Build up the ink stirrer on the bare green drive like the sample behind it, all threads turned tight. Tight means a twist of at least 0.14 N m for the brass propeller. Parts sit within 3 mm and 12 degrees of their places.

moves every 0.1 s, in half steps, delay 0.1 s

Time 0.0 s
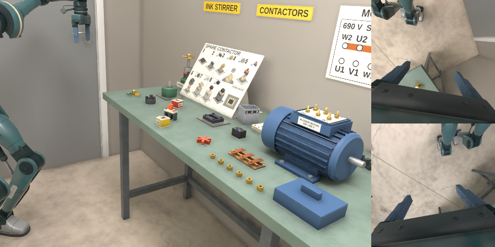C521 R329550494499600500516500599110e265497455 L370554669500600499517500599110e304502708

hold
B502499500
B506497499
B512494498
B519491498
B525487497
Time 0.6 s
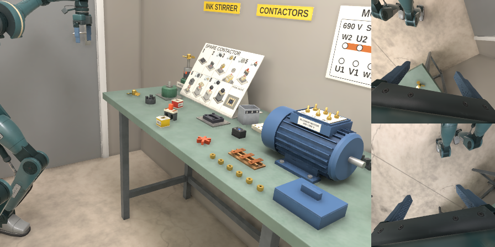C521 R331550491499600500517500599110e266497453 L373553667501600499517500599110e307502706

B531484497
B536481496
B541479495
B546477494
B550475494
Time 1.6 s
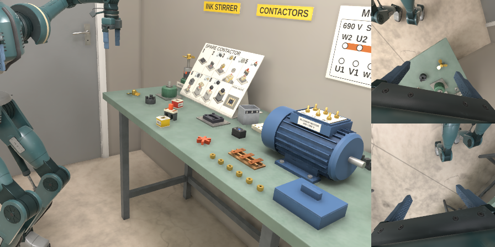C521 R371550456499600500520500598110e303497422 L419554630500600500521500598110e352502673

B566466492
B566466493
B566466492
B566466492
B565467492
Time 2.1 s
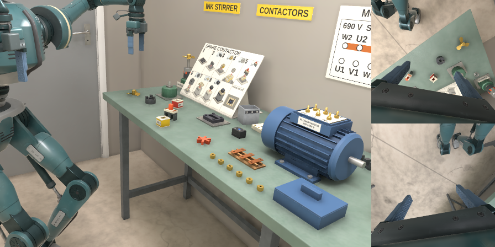C521 R398550429499600500523500597110e329497397 L452554601500600499524500597110e386502647

B563468493
B561469493
B558470493
B554472493
B550474494
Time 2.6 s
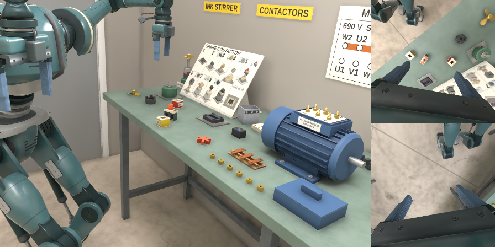C521 R423550403499600500526500597110e353497373 L481554574500600500526500597110e417502621

B546477495
B541479495
B536482496
B531484496
B525487497
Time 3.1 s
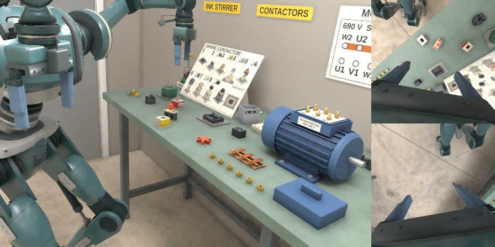C521 R439550386499600500528500596110e370497356 L501554555500600500528500596110e439502602

B519490498
B513494499
B506497499
hold
hold
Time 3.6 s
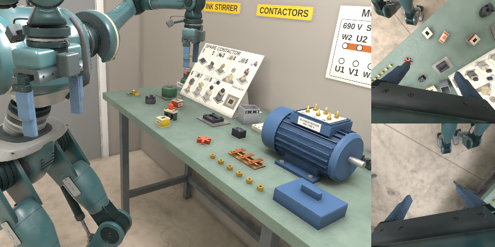C521 R445550379499600500528500596110e377497349 L507554549500600500529500596110e447502595

hold
hold
hold
hold
L486484520500502500460
L474470541500504500460e464524520
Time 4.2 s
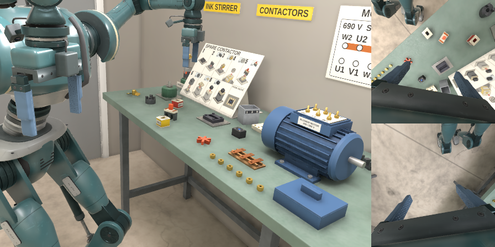C521 R445550380499600500528500596110e376497349 L507554549500600499529500596110e447502595

L462462559500508500460e437498516
L452462570502508501467e412462502
L444468582502508501500e399462497
L437480592500508500500e396484498
L436498600499508502500e396500498
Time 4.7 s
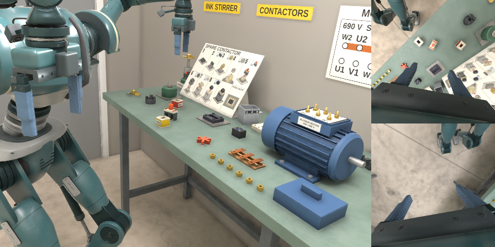C521 R445550379499600500528500596110e376497349 L497545565501600500534500594072e429499597

L435518602501510503500
L437538596502510501500
L440556591502510501500e422528495
L446574583502510501500e436530495
L452586575500510500500e450526493
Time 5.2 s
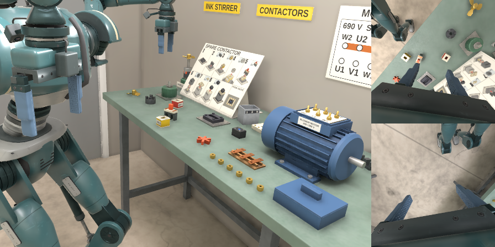C521 R445550380499600500528500596110e376497349 L479551590500600499542501591066e404503596

L458594568502510501500e459522493
L461598561502508501500
L466604557500508500500
L468606551500510500500
L474598541500508500500
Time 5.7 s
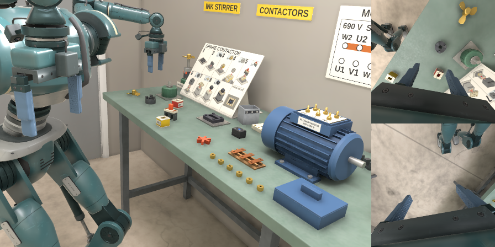C521 R445550380499600500528500596110e376497349 L468576608500600499549501587066e395510595

L481580531502506501500e506508505
L488552521503504499500
L494524508
hold
hold
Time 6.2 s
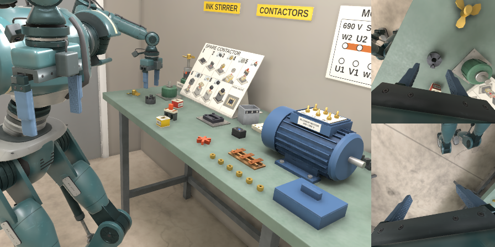C521 R445550380499600500528500596110e376497349 L463594615500600500554500584066e395513596

hold
L500528504499498502500
L498558508
L499570506498498499500
L499564502
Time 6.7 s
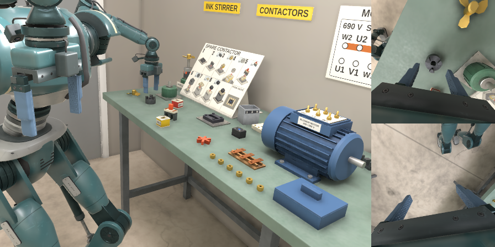C521 R445550380499600500528500596110e376497349 L462602616499600500553501585066e397514597

L500552500
L501542498
L500524500
hold
hold
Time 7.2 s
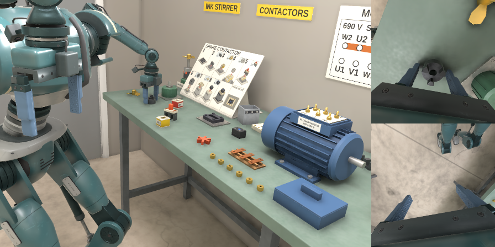C521 R445550380499600500528500596110e376497349 L462613616500600500553500585066e401517600

L500498500500500500478
L500500500
hold
hold
hold
hold
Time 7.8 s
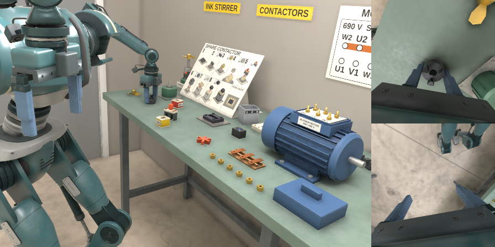C521 R445550380499600500528500596110e376497349 L462613616500600500553500585050e401517600

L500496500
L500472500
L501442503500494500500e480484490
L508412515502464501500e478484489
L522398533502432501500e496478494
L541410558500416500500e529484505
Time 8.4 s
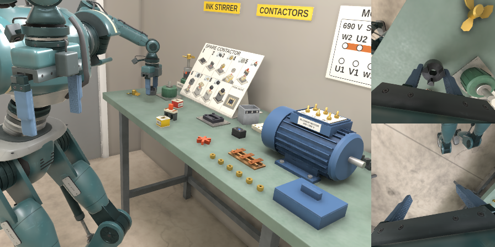C521 R445550380499600500528500596110e377497349 L463599618500600500537500593050e398515598

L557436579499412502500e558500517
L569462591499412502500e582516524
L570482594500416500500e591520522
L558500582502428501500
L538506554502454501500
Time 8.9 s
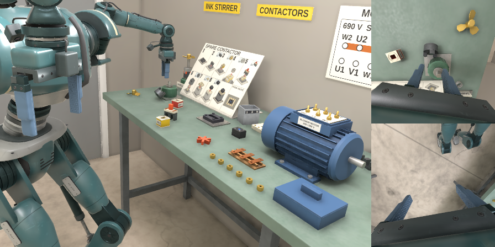C521 R445550380499600500528500596110e376497349 L479587640500600499461501592044e414515602

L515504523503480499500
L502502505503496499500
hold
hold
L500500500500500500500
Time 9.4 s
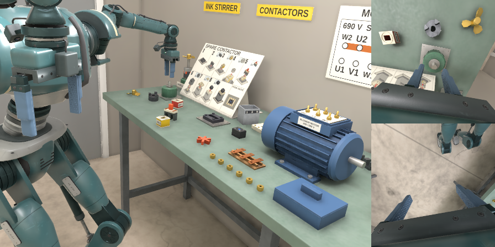C521 R445550380499600500528500596110e377497349 L482587645500600500448500586044e421518603

hold
L495498496500502500522
L477498478500514500500
L456502458500530500500
L434516439500544500500
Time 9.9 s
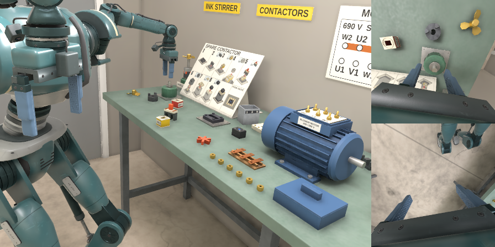C521 R445550380499600500528500596110e377497349 L479587642500600500454500589061e419517603

L427532431500552500500
L440544440500546500500
L459546460498534499500
L481530480498518499500
hold
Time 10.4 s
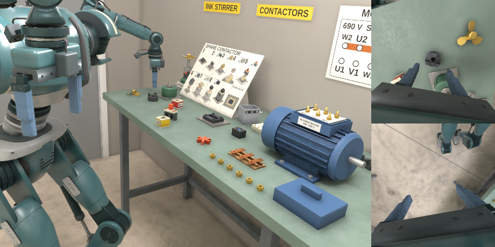C521 R445550380499600500528500596110e377497349 L465596628500600500490500599066e402513599

hold
L499504502
L497526501
L495548502
L497558501
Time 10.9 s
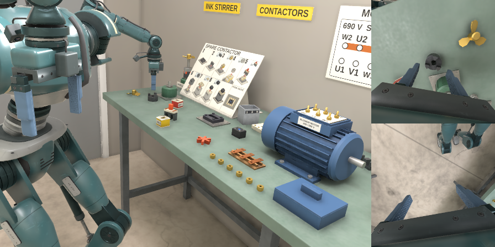C521 R445550380499600500528500596110e377497349 L464599627500600500491500600066e402514599

L499554502
L500546500
L500538500
L500522500
hold
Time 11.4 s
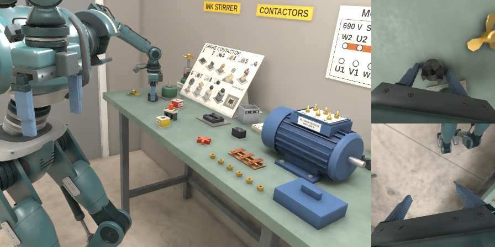C521 R445550380499600500528500596110e376497349 L463613628500600500491500600066e406518601

hold
L500500500500500500478
L500500500
hold
hold
hold
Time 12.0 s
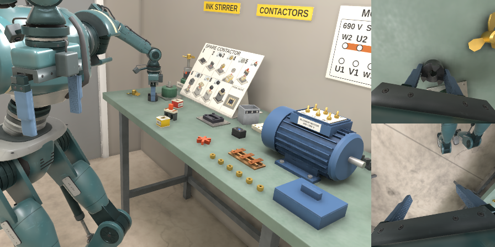C521 R445550380499600500528500596110e376497349 L464613628500600500491500600050e406518601

hold
L500494500
L500468500500496500500
L499436502500486500500e478484491
L505414507499448502500e478478489
L516408517499410502500
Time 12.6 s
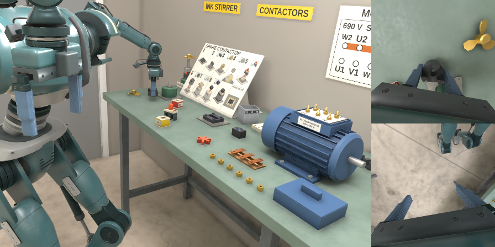C521 R445550380499600500528500596110e377497349 L464604628500600500482500598050e404516600

L533420532501390503500
L547438545501386503500
L560460556500384500500
L566476561500388500500
L558492555502404501500
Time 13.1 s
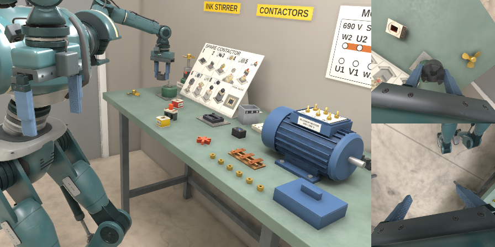C521 R445550380499600500528500596110e377497349 L475588639500600499407500538049e412512601

L544500542502426501500
L524502523502458501500
hold
L499498502
hold
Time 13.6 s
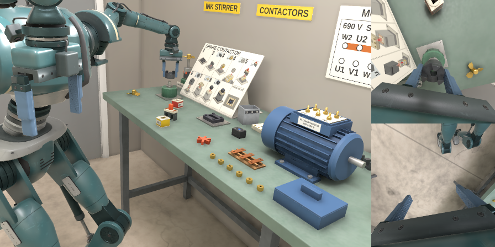C521 R445550380499600500528500596110e376497349 L483588646499600500400499494049e425515603

L500500500
L500510504
L499520506
L500524504
L499520502
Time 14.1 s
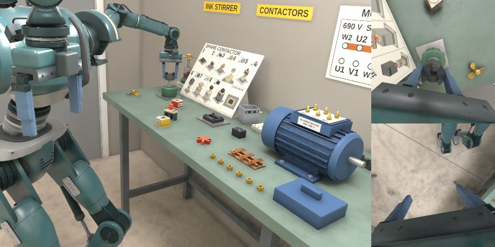C521 R445550380499600500528500596110e376497349 L483591647499600500400499494049e425516603

L498518499
L498524499498500499500
L499534497
L500534500500500500500
L500526500
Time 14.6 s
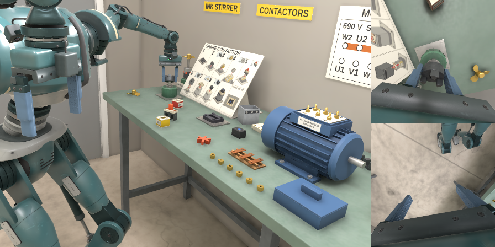C521 R445550379499600500528500596110e377497349 L482595647501600500400501494050e426518603

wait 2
L501514498
L501512498
L501500498
L501488498
L501480498
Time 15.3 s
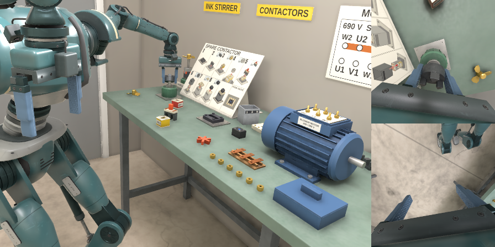C521 R445550379499600500528500596110e377497349 L482596648501600500400501494050e426518603

L500474500
L500482500
hold
hold
hold
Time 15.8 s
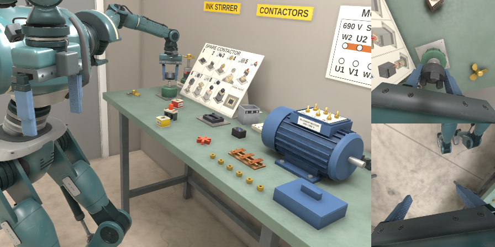C521 R445550380499600500528500596110e376497349 L483593648500600500400500494050e426517603

L496504503
L495512506
L497516505
L499514502
L500508500
hold
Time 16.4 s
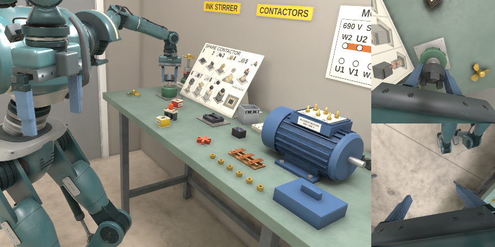C521 R445550380499600500528500596110e376497349 L482595648500600500400500494050e426518603

hold
L501510498
L501518498
L501526498
L499528497499500502500
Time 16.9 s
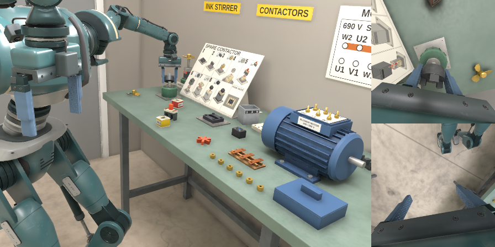C521 R445550379499600500528500596110e377497349 L482597649501600500400501494050e427518603

L497520496
hold
hold
L498474499
L496440498
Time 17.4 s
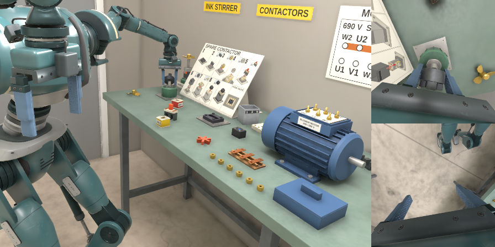C521 R445550379499600500528500596110e377497349 L482599649501600501400501493049e427519603

L482430487504500500500
L465452467511500501500
L442492445517500502500
L426528428520500501500e417450475
L423562425521500502500e434462476
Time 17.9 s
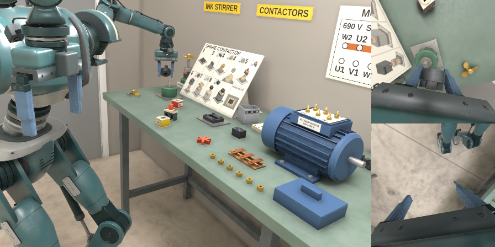C521 R445550380499600500528500596110e376497349 L475588643499600507400500494049e416509601

L433582432521500502500
L450586447518500500500
L467574464513500500500
L483544480508500502500
hold
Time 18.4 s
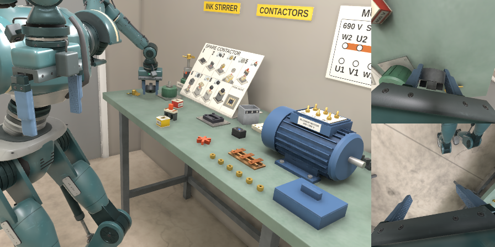C521 R445550380499600500528500596110e377497349 L460608627499597524400500494049e408503597

hold
hold
hold
L502508501
L500516500501500498500
